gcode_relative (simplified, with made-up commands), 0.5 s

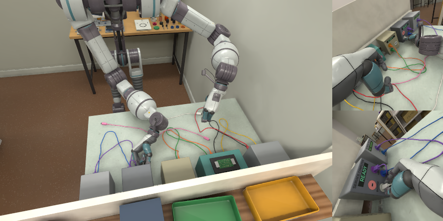R 780 40 41, 96 1 -27, -9 -93 -35, 0, tips 17 45 152, 28 74 156, 9 56 78. L 608 387 158, -7 -12 -99, -90 43 1, 12, tips 24 -35 134, 26 -81 135, 9 -54 92. Base. Camera 1180 28 943, -63 17 -76, 21 98 4

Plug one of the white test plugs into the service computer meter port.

T1 G91 G1 X-3.1 Y-0.7 Z0.3 A-0.4 B-0.1 C0.0 S0.0
T2 G91 G1 X0.0 Y0.0 Z0.0 A0.0 B0.0 C0.0 S12.3
